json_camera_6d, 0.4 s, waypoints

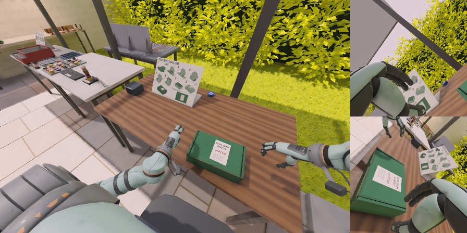R 353 156 427, 0 66 75, -57 -62 55, 40, tips 13 13 104, 18 66 105, 4 66 105. L 25 86 555, 36 -6 93, -26 95 16, 40, tips 13 -13 104, 18 -65 105, 3 -65 105. Base. Head 26 42. Camera 621, -3 -69 -72
{"right": {"position": [0.353, 0.156, 0.427], "rotation": [-0.824, 0.425, -0.376, -0.567, -0.615, 0.547], "gripper": 0.040, "thumb": [0.013, 0.013, 0.104], "index": [0.018, 0.066, 0.105], "middle": [0.004, 0.066, 0.105]}, "left": {"position": [0.025, 0.086, 0.555], "rotation": [0.898, 0.296, -0.324, -0.256, 0.953, 0.161], "gripper": 0.040, "thumb": [0.013, -0.013, 0.104], "index": [0.018, -0.065, 0.105], "middle": [0.003, -0.065, 0.105]}, "base": [0.000, 0.000, 0.000], "head": [0.449, 0.734]}

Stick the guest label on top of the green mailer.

{"done": true}
